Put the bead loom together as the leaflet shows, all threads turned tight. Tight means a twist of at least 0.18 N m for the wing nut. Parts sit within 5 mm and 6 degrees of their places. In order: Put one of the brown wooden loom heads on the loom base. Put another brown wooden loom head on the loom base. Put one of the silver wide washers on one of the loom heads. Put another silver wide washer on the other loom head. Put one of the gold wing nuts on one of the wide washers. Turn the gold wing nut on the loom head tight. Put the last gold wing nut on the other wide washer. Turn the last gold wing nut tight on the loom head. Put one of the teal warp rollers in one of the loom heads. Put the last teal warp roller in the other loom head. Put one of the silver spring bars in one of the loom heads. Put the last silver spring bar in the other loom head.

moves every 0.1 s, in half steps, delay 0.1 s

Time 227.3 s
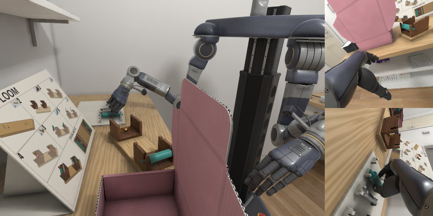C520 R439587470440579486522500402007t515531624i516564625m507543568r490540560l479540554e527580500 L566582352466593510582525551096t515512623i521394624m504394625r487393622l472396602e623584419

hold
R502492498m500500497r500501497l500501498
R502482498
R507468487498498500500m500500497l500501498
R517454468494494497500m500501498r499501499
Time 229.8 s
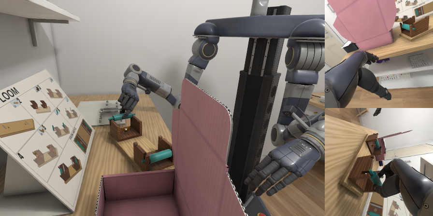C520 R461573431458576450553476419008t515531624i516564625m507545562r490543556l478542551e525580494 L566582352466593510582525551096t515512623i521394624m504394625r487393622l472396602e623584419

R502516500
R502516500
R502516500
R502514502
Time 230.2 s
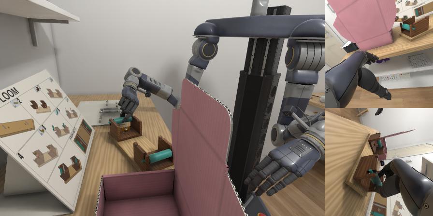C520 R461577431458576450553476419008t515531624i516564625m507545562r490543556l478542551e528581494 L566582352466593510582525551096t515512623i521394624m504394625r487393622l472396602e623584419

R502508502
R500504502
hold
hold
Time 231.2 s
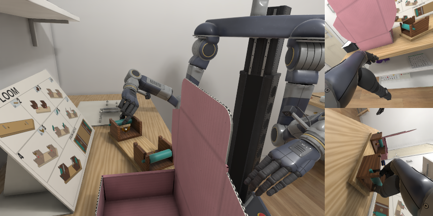C520 R460578431458576450553476419010t515530625i515566626m507545562r490543556l478542551e528581495 L566582352466593510582525551096t515512623i521394624m504394625r487393622l472396602e623584419

Rt500496499i500503499
Rt500497500i500503500
Rt500496500m500499503r500499502l500499502
Rm500498507r500499504l500499503
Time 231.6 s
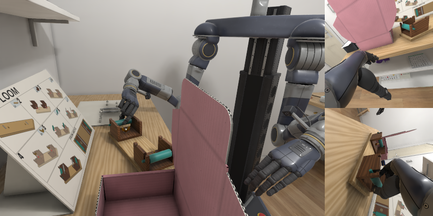C520 R460578431458576450553476419015t515527624i515569625m507545562r490543556l478542551e528581495 L566582352466593510582525551096t515512623i521394624m504394625r487393622l472396602e623584419

Rm500499508r500497505l501498506
Rm499499507r500499506l501499503
Rm499500505
Rm500500502r500501503l500500502
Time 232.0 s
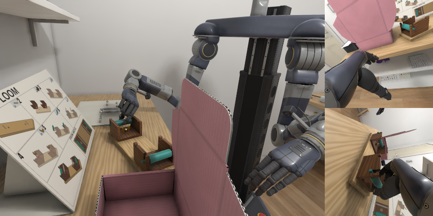C520 R460578431458576450553476419017t515524624i515569625m507543571r490540561l478540556e528581495 L566582352466593510582525551096t515512623i521394624m504394625r487393622l472396602e623584419

Rm500501502r500500502
R502494502r500500502
R502486502l500500502
R500474504500502500500r500500501
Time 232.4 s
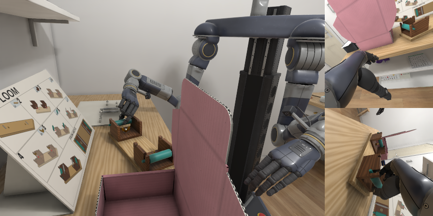C520 R461578431458576450553476419017t515524624i516570626m506544574r490540565l478540558e528581494 L566582352466593510582525551096t515512623i521394624m504394625r487393622l472396602e623584419

R497464508502504500500
R486464523506510503500l501499501
R473478544512518505500
R463492563513522507500
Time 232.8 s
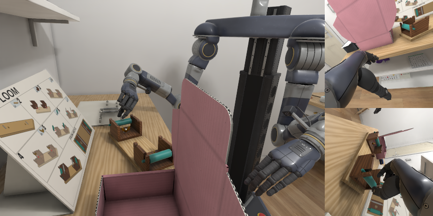C520 R459572433456577454550478416017t515524624i516570626m506544574r490540566l478540559e525580494 L566582352466593510582525551096t515512623i521394624m504394625r487393622l472396602e623584419

R460502574513520507500
R462510581514518505500
R463512585512516503500
R465514587510512503500
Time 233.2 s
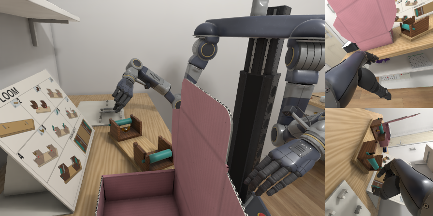C520 R450572449446578469537489408017t515524624i516570626m506544574r490540566l479539560e523579496 L566582352466593510582525551096t515512623i521394624m504394625r487393622l472396602e623584419

R465514589508512503500
R467516587508512503500
R467518585508512503500
R472520574508510501500
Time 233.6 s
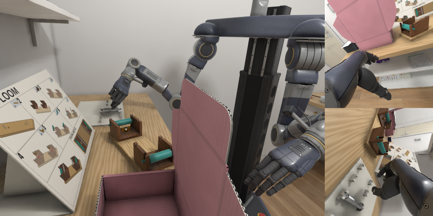C520 R441576471441579480527496404017t515524624i516570626m506544574r490540566l479539560e521578501 L566582352466593510582525551096t515512623i521394624m504394625r487393622l472396602e623584419

R483516552506508501500
R491510529
R497504512502502502500
hold
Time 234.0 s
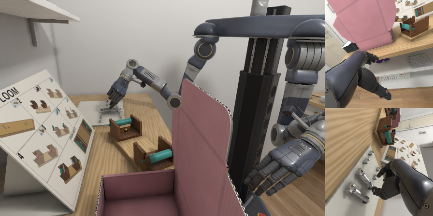C520 R437579481440579485523499403017t515524624i516570626m506544574r490540566l479539560e520578502 L566582352466593510582525551096t515512623i521394624m504394625r487393622l472396602e623584419

R502498500
hold
R502502500t500501500i499499500
R502510498t500506499i500493499m500500499r500500499l500500499
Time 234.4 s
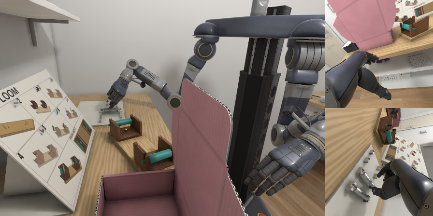C520 R436580482440579486522500403017t515524624i515570626m506544574r490540566l479539560e520578502 L566582352466593510582525551096t515512623i521394624m504394625r487393622l472396602e623584419

R502520498t500503500i500497500m500500501r499500500l500500499
R502530498500500498500t500505499i500495499m500499500r500500499
R502530498t501511498i501489497m500500498r500500498l500500498
R502518498t500501500i500498500m500501500r500500501l500500501
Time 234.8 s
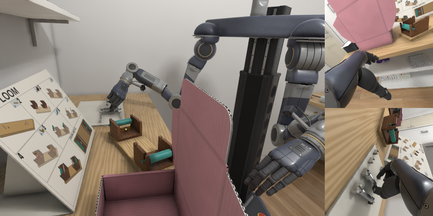C520 R436586481441579486522500403006t515531623i516562624m506543573r490540565l479539558e523579502 L566582352466593510582525551096t515512623i521394624m504394625r487393622l472396602e623584419

R502508500t501506499i501493499m500500499r500500499l500500499
Rt499494502i499506502m500500502r500500501l500500501
Rr500500501
Ri499506501m500500501
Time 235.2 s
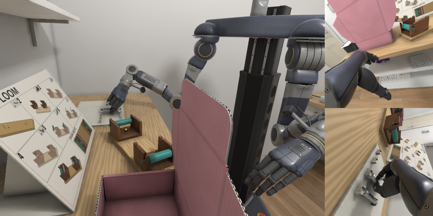C520 R436587481440579486522500403006t515532624i516561625m506543574r490540565l478539559e523579502 L566582352466593510582525551096t515512623i521394624m504394625r487393622l472396602e623584419

Rt500498500
Rt500507500i500495500
Ri500495500
Ri500494500
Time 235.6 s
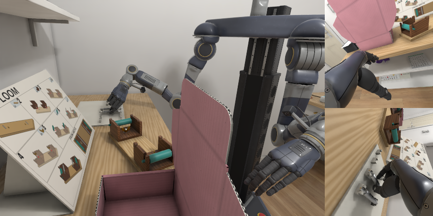C520 R437587481441579486522500403006t515532625i515562626m506544574r490540566l478539559e523579502 L566582352466593510582525551096t515512623i521394624m504394625r487393622l472396602e623584419

Rt501506500i501494500
Rt500502499i500498499
Rt501506498i501495498m500500499r500500499
Rt501509497i501492497m500500497r500500497l501500497
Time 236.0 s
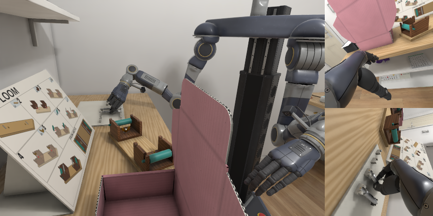C520 R437587481441579486522500403001t515535625i516559625m506544574r490540566l478539559e523579502 L566582352466593510582525551096t515512623i521394624m504394625r487393622l472396602e623584419

hold
Rm500500497r500500497
Rm500500497r500500497l501501498
Rm500500497l501501498
Rm500500497r500500497l500501498
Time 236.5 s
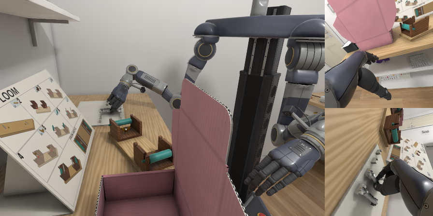C520 R437587481441579486522500403001t515536625i516559625m506544569r490540561l479540555e523579502 L566582352466593510582525551096t515512623i521394624m504394625r487393622l472396602e623584419

hold
R502492500m500500497r500501497l500500498
R504482498
R509468489500498500500m500500497l500501498
R517452472498496500500
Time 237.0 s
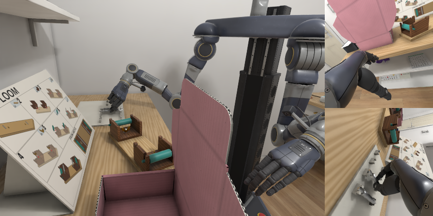C520 R437584481441579486522500403001t515536625i516559625m507544566r490541558l479540553e523579502 L566582352466593510582525551096t515512623i521394624m504394625r487393622l472396602e623584419

R529446449496494500500m500501498r500501499
R541450430494492499500
R551458417494490497500
R553466411492490497500r499501499
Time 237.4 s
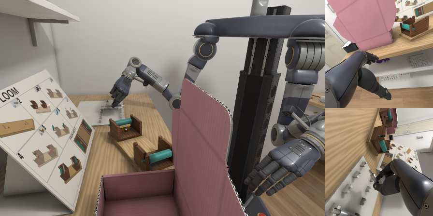C520 R444574468442579481528497404001t515536625i516559625m507545564r490541557l478541552e522578500 L566582352466593510582525551096t515512623i521394624m504394625r487393622l472396602e623584419

R556472407492490497500
R558476403492490497500
R558480401492490497500
R561482398492490499500
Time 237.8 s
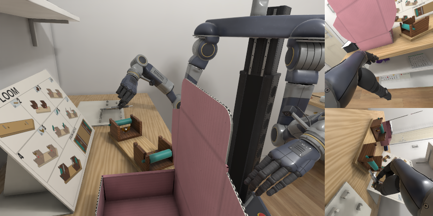C520 R458568444446579472535491407001t515536625i516559625m507545564r490542556l478541552e526580495 L566582352466593510582525551096t515512623i521394624m504394625r487393622l472396602e623584419

R561486396492490497500
R561488396492490497500
R561492398492490497500
R561496400492490497500
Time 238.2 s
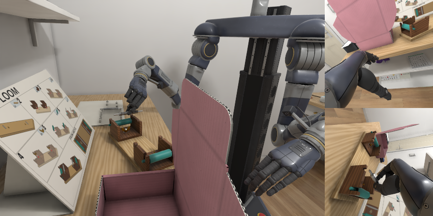C520 R472565420450579464542485410001t515536625i516559625m507545564r490542556l478541552e528580491 L566582352466593510582525551096t515512623i521394624m504394625r487393622l472396602e623584419

R558498401492490497500
R556502403492490497500
R556508407492490497500
R553514411492490497500
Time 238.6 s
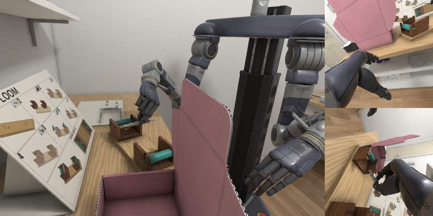C520 R484566398455578456548480414001t515536625i516559625m507545564r490542556l478541552e528580486 L566582352466593510582525551096t515512623i521394624m504394625r487393622l472396602e623584419

R544514424492492499500
R530514447494496499500
R517510474
R507502493498498500500
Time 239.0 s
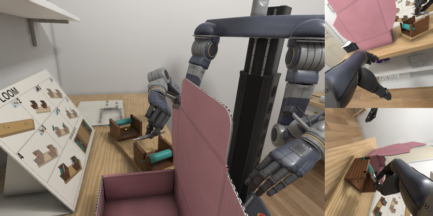C520 R492569385458577452551476417001t515536625i516559625m507545564r490542556l478541552e528579484 L566582352466593510582525551096t515512623i521394624m504394625r487393622l472396602e623584419

R502500500
hold
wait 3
R500498504
hold
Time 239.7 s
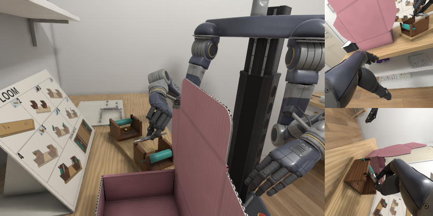C520 R492569385458577452551476418001t515536625i516559625m507545564r490542556l478541552e528579484 L566582352466593510582525551096t515512623i521394624m504394625r487393622l472396602e623584419

R500498504
hold
hold
R500502502
R500504502500498500500
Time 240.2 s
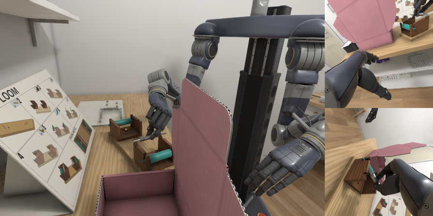C520 R492569385458577451551476418001t515536625i516559625m507545564r490542556l478541552e528579484 L566582352466593510582525551096t515512623i521394624m504394625r487393622l472396602e623584419

R500508502500496500500
R498512502
R498514502500498500500
R500512502
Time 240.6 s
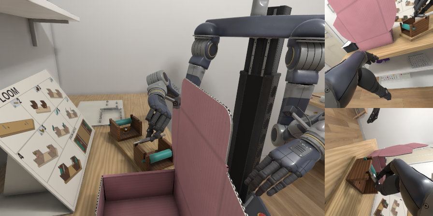C520 R491571385459577451553476418001t515536625i516559625m507545564r490542556l478541552e529579484 L566582352466593510582525551096t515512623i521394624m504394625r487393622l472396602e623584419

R502510502
R502506502
hold
hold
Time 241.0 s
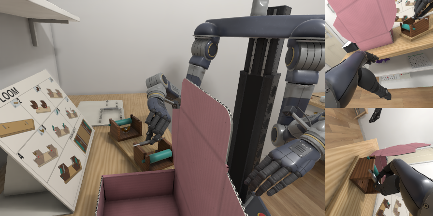C520 R491574385459577451553476419001t515536625i516559625m507545564r490542556l478541552e530580485 L566582352466593510582525551096t515512623i521394624m504394625r487393622l472396602e623584419

hold
Rt500504499i501496499
Rt499500500i500499500
Rt500498500i500501500
Rt500497500i499503500
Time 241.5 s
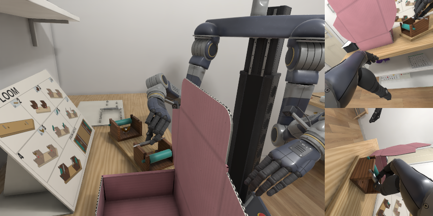C520 R491574385459577451553476419002t515535625i516559626m507545564r490542556l478541552e530580485 L566582352466593510582525551096t515512623i521394624m504394625r487393622l472396602e623584419

Rt500497500i499504500
Rt500496500i499504500m500500502r500499502l500500502
Rm500498504r500499504l500499504
Rm500497505l500499503
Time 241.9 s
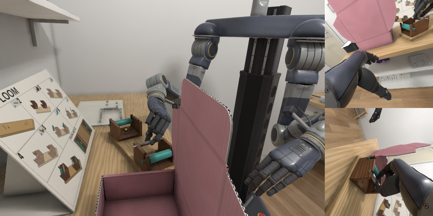C520 R491574385459577451553476419007t515531625i515563626m507545564r490542557l478541552e530580485 L566582352466593510582525551096t515512623i521394624m504394625r487393622l472396602e623584419

Rm500499506r500499506l501498504
Rl501499504
Rm499501504r500499504l501499503
Rr500500502l500500502
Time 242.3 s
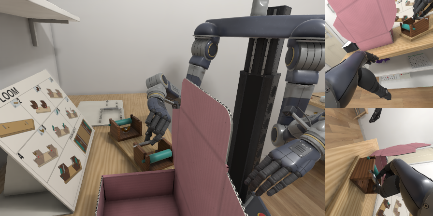C520 R491574385459577451553476419009t515530625i515565626m507543571r490540564l478539557e530580485 L566582352466593510582525551096t515512623i521394624m504394625r487393622l472396602e623584419

Rm500500502
Rm500500502r500500501
hold
R500494502t500499500i500501500
R500484504
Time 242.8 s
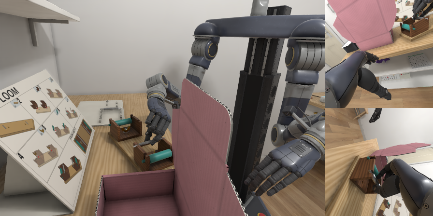C520 R491573385459577451553476419009t515529625i515565626m506543574r490540566l478539559e530580485 L566582352466593510582525551096t515512623i521394624m504394625r487393622l472396602e623584419

R495472514502502500500
R483462530504504502500
R468464553504508502500
R456474574506510503500
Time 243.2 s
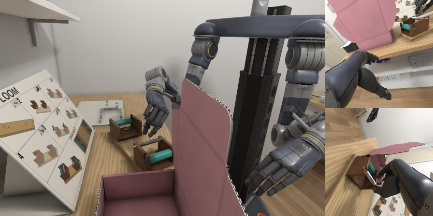C520 R487567392457577454551478417010t515529625i515565626m506543574r490540566l478539559e527579485 L566582352465593510582525551096t515512623i521394624m504394625r487393622l472396602e623584419

R449486585508512503500
R444494593508512505500
R444498597508512505500
R444502599508512503500
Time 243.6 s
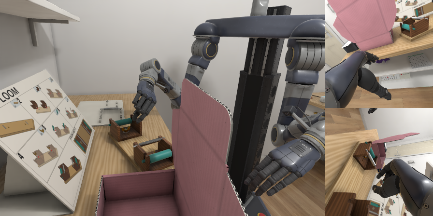C520 R476565409451578461544483412010t515529625i515565626m506543574r490540566l478539559e527580488 L566582352466593510582525551096t515512623i521394624m504394625r487393622l472396602e623584419

R445506601508510503500
R445508603506510503500
R447508601506510503500
R449510601506508503500
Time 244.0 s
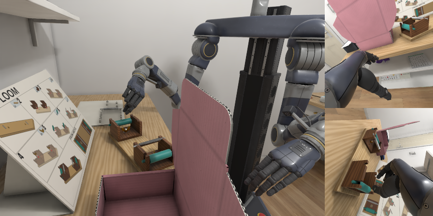C520 R464566432447579468538488408010t515529625i515565626m506543574r490540566l478539559e527580493 L566582352466593510582525551096t515512623i521394624m504394625r487393622l472396602e623584419

R449510601506508503500
R449512601506508503500
R451514602508508501500
R453514602506508501500
